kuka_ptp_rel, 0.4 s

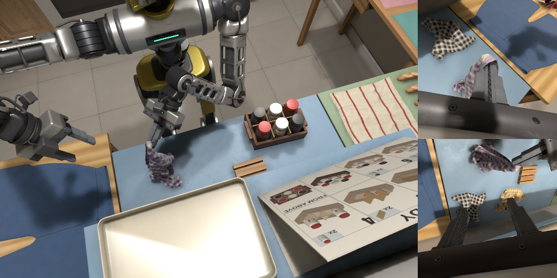R joints 142 69 -117 103 -51 91 22, 388 -281 1235, 8 39 -92, -26 90 36, 60. L joints 30 -5 -53 127 13 -95 16, 352 -127 1086, 50 -62 -60, -78 -62 -1, 2. Torso joints 485. Base. Camera 713 -22 1849, -38 7 -92, 28 96 -4

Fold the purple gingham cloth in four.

R: PTP_REL {A1 -5.05, A2 5.12, A3 0.79, A4 0.73, A5 2.38, A6 -4.22, A7 -15.94}
L: PTP_REL {A1 6.27, A2 -3.62, A3 2.89, A4 -3.13, A5 7.47, A6 -10.04, A7 0.90}
L: GRIP(0.0)
